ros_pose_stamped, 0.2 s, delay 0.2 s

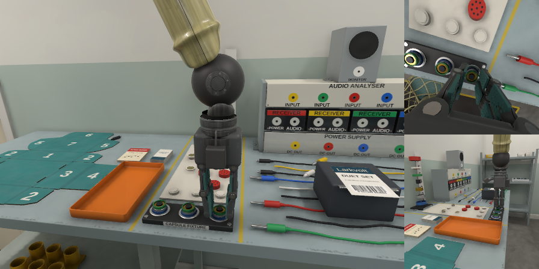R 378 -591 45, -1 0 -100, -46 -89 1, 27. Base. Camera 5 -450 316, 91 -27 -31, -29 -96 -3
pose: {position: {x: 0.3784, y: -0.5911, z: 0.0449}, orientation: {x: 0.972, y: -0.234, z: -0.007, w: 0.002}}
gripper: {position: 0.0273}
base: {forward: 0.0000, left: 0.0000, turn_left: 0.000}

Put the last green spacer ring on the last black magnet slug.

pose: {position: {x: 0.3792, y: -0.5908, z: 0.0447}, orientation: {x: 0.972, y: -0.234, z: -0.007, w: 0.003}}
gripper: {position: 0.0233}
base: {forward: 0.0002, left: 0.0000, turn_left: 0.000}
